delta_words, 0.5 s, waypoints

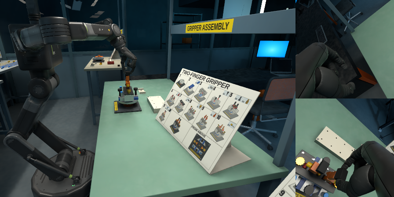R -113 202 971, -13 99 -5, 97 14 21, 11, tips 15 29 124, 15 64 125, 7 46 63, -10 42 56, -22 42 51. L -240 103 1622, 0 100 1, -98 0 -20, 17, tips 15 -24 124, 16 -69 126, 7 -43 74, -10 -40 66, -21 -39 60. Base. Camera 429, 0 35 94, 100 0 0

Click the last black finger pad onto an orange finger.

R down 4 near 2 tipaway 0 close 11t501513496i502486496m500499501r500499501l501499501 L right 0 tipaway 0 open 1t500500500i500500500m500500499r500500499l500500500 B500500500
